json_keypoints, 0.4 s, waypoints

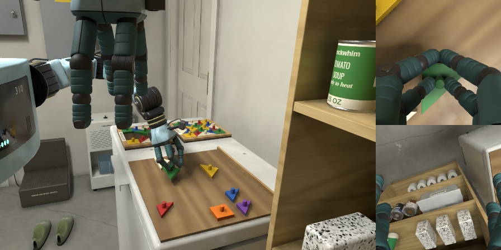R 406 -267 398, 0 0 -100, 0 100 0, 112, tips 19 -66 131, 19 66 131, -19 66 131, -19 -66 131. L 466 231 64, 39 -17 -91, -41 -91 0, 0, tips 19 7 131, 19 -6 131, -19 -10 131, -19 14 131. Base. Camera 474 -575 473, 4 95 -32, 100 -3 2
{"right": {"points": [406.0, -267.0, 518.5, 405.8, -332.8, 398.5, 405.9, -201.1, 398.5], "thumb": [18.6, -65.8, 131.2], "index": [18.6, 65.7, 131.2], "middle": [-18.6, 65.7, 131.2], "ring": [-18.6, -65.7, 131.2]}, "left": {"points": [419.7, 251.5, 173.1, 461.9, 221.7, 64.3, 470.0, 240.0, 64.3], "thumb": [18.6, 7.3, 130.5], "index": [18.6, -6.0, 130.5], "middle": [-18.6, -10.4, 131.3], "ring": [-18.6, 13.9, 131.0]}, "base": [0.0, 0.0, 0.000]}

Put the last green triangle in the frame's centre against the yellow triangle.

{"right": {"points": [405.9, -267.1, 518.5, 405.8, -332.9, 398.4, 405.9, -201.2, 398.5]}, "left": {"points": [417.6, 257.5, 193.4, 460.5, 229.0, 84.6, 468.0, 247.5, 84.5], "thumb": [18.6, 6.0, 130.0], "index": [18.6, -2.7, 129.3], "middle": [-18.6, -4.5, 129.1], "ring": [-18.6, 8.7, 128.9]}, "base": [-0.1, 0.2, 0.000]}
